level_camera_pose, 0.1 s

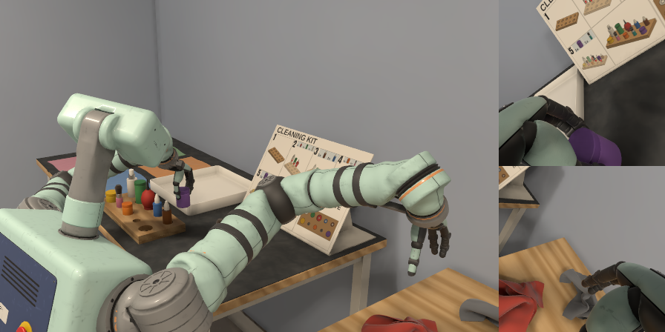R 309 428 767, 0 100 0, 70 0 72, 81, tips 13 -10 103, 18 89 104, 3 90 105. L -186 521 1315, 0 100 0, -46 1 -89, 33, tips 13 -15 104, 18 -60 105, 4 -61 106. Base. Camera 1461, 0 32 95, 100 0 0
R577607442500600500570500572081t500500500i500500500m500500500 L453630579500600500454501411033t500500500i500500500m500500500 B500500500

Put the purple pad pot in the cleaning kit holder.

L443630579499600500463500407018t501483497i500510498m500507498
